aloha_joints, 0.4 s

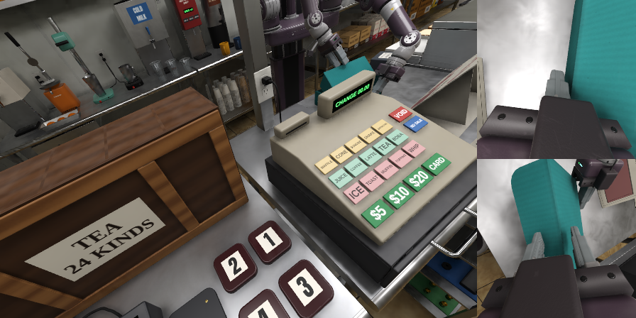R joints -11 21 43 95 -69 -21 -17, 488 -28 180, 39 42 -82, 88 8 46, 46. L joints 0 90 4 34 -133 -56 66, 632 51 53, 9 -61 -79, -99 -10 -4, 0. Torso joints 813. Base. Camera 1324 -667 579, -75 5 -66, 26 94 -22
[-0.006, 1.570, 0.076, 0.587, -2.320, -0.972, 1.155, 0.00, -0.197, 0.369, 0.743, 1.656, -1.196, -0.366, -0.303, 0.49, 0.813, 0.000, 0.000, 0.000]

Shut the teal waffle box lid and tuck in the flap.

[-0.009, 1.547, 0.112, 0.615, -2.284, -0.936, 1.114, 0.00, -0.197, 0.416, 0.785, 1.580, -1.147, -0.372, -0.356, 0.46, 0.812, 0.000, 0.000, 0.000]
